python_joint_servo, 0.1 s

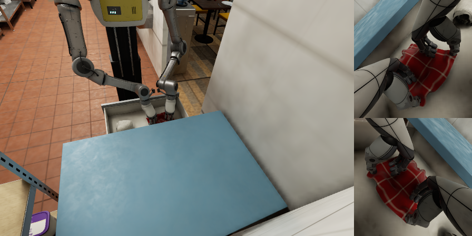R joints 33 11 -93 75 9 -57 82, 431 59 727, -23 -7 -97, 93 29 -24, 39, tips 14 23 135, 24 78 136, 6 79 135, -12 79 131. L joints 1 23 -44 89 7 -53 28, 432 187 726, -23 8 -97, -92 31 24, 39, tips 14 -23 134, 25 -77 135, 6 -79 135, -12 -79 131. Torso joints 930. Base. Camera 1196 -134 1642, -59 31 -75, 36 93 10
right.servo_j([0.577, 0.200, -1.621, 1.300, 0.153, -0.996, 1.436])
right.gripper.move(0.039)
right.move_thumb(0.014, 0.023, 0.135)
right.move_index(0.024, 0.078, 0.136)
right.move_middle(0.006, 0.079, 0.135)
right.move_ring(-0.012, 0.079, 0.131)
left.servo_j([0.018, 0.406, -0.768, 1.558, 0.117, -0.931, 0.485])
left.gripper.move(0.039)
left.move_thumb(0.014, -0.023, 0.134)
left.move_index(0.025, -0.077, 0.135)
left.move_middle(0.006, -0.079, 0.135)
left.move_ring(-0.012, -0.079, 0.131)
torso.move(0.930)
base.move(0.000, 0.000, 0.000)

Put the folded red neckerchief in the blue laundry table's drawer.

right.servo_j([0.577, 0.196, -1.621, 1.289, 0.158, -0.991, 1.433])
right.gripper.move(0.043)
right.move_index(0.026, 0.083, 0.137)
right.move_middle(0.006, 0.081, 0.136)
left.servo_j([0.020, 0.404, -0.769, 1.550, 0.117, -0.931, 0.485])
left.gripper.move(0.042)
left.move_index(0.025, -0.083, 0.136)
left.move_middle(0.007, -0.078, 0.135)
